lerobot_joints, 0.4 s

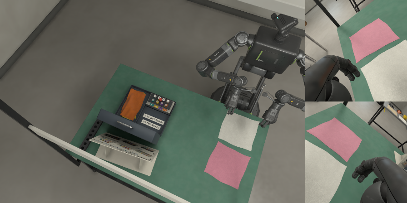R joints 57 33 -53 122 36 -100 63, 457 -107 980, 2 5 -100, 100 0 2, 52, tips 15 14 124, 24 80 125, 7 80 125, -10 40 66, -22 39 60. L joints 59 36 -56 123 38 -97 66, 456 112 980, 2 -7 -100, -100 0 -2, 51, tips 15 -14 125, 24 -80 125, 6 -80 126, -10 -40 66, -22 -39 60. Torso joints 312. Base. Camera 1341 -295 2564, -40 -19 -90, -41 91 -1
{"right_j1.pos": 57.0, "right_j2.pos": 33.4, "right_j3.pos": -53.3, "right_j4.pos": 121.6, "right_j5.pos": 35.7, "right_j6.pos": -100.1, "right_j7.pos": 63.4, "right_grip.pos": 54, "right_thumb_x.pos": 15.2, "right_thumb_y.pos": 13.6, "right_thumb_z.pos": 124.1, "right_index_x.pos": 24.2, "right_index_y.pos": 80.3, "right_index_z.pos": 125.1, "right_middle_x.pos": 6.5, "right_middle_y.pos": 80.0, "right_middle_z.pos": 125.0, "right_ring_x.pos": -10.1, "right_ring_y.pos": 40.1, "right_ring_z.pos": 66.1, "right_little_x.pos": -21.6, "right_little_y.pos": 39.0, "right_little_z.pos": 59.6, "left_j1.pos": 58.8, "left_j2.pos": 36.5, "left_j3.pos": -55.8, "left_j4.pos": 122.6, "left_j5.pos": 37.9, "left_j6.pos": -96.9, "left_j7.pos": 65.9, "left_grip.pos": 53, "left_thumb_x.pos": 14.9, "left_thumb_y.pos": -13.7, "left_thumb_z.pos": 124.5, "left_index_x.pos": 23.8, "left_index_y.pos": -79.9, "left_index_z.pos": 125.2, "left_middle_x.pos": 6.5, "left_middle_y.pos": -80.2, "left_middle_z.pos": 125.5, "left_ring_x.pos": -10.2, "left_ring_y.pos": -40.4, "left_ring_z.pos": 65.9, "left_little_x.pos": -21.7, "left_little_y.pos": -39.3, "left_little_z.pos": 59.6, "t1.pos": 311.8, "forward.pos": 0.0, "left.pos": 0.0, "turn_left.pos": 0.0}

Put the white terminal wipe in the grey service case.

{"right_j1.pos": 52.3, "right_j2.pos": 32.8, "right_j3.pos": -56.5, "right_j4.pos": 116.5, "right_j5.pos": 29.7, "right_j6.pos": -92.5, "right_j7.pos": 62.4, "right_grip.pos": 54, "right_thumb_x.pos": 15.2, "right_thumb_y.pos": 13.4, "right_thumb_z.pos": 124.1, "right_index_x.pos": 24.2, "right_index_y.pos": 80.5, "right_index_z.pos": 125.1, "right_middle_x.pos": 6.5, "right_middle_y.pos": 79.9, "right_middle_z.pos": 124.9, "right_ring_x.pos": -10.1, "right_ring_y.pos": 40.1, "right_ring_z.pos": 66.2, "right_little_x.pos": -21.1, "right_little_y.pos": 39.1, "right_little_z.pos": 59.0, "left_j1.pos": 53.8, "left_j2.pos": 37.1, "left_j3.pos": -58.5, "left_j4.pos": 117.8, "left_j5.pos": 32.0, "left_j6.pos": -89.0, "left_j7.pos": 64.1, "left_grip.pos": 54, "left_thumb_x.pos": 15.0, "left_thumb_y.pos": -13.5, "left_thumb_z.pos": 124.5, "left_index_x.pos": 23.8, "left_index_y.pos": -80.0, "left_index_z.pos": 125.2, "left_middle_x.pos": 6.5, "left_middle_y.pos": -80.2, "left_middle_z.pos": 125.5, "left_ring_x.pos": -10.3, "left_ring_y.pos": -40.4, "left_ring_z.pos": 65.4, "left_little_x.pos": -20.8, "left_little_y.pos": -39.4, "left_little_z.pos": 59.1, "t1.pos": 311.7, "forward.pos": 0.0, "left.pos": 0.1, "turn_left.pos": 0.0}
